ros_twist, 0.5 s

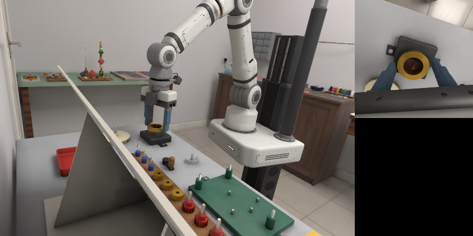R 522 151 54, 0 -1 -100, -56 83 0, 66. Camera 738 821 323, -38 -87 -32, -93 36 10

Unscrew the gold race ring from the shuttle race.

twist: {linear: {x: 0.001, y: -0.001, z: 0.001}, angular: {x: 0.00, y: 0.00, z: -0.02}}
gripper: {position: 0.026}
